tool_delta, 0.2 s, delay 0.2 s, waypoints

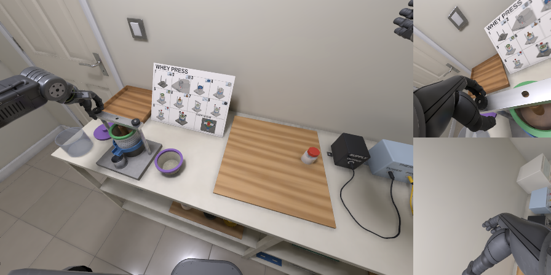R 335 50 369, -24 0 97, 92 33 23, 81, tips 13 -10 103, 18 89 104, 3 90 105, -11 90 102, -24 88 86. L -417 403 479, 0 100 0, 10 0 -100, 45, tips 13 -12 104, 20 -68 105, 5 -72 106, -8 -35 49, -18 -34 44. Base. Camera 1494, 0 75 66, 100 0 0

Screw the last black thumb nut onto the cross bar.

R500501499500500500500 L506536500501500500497t499504500i499496500m500499498r500501505l500501504 B500500500
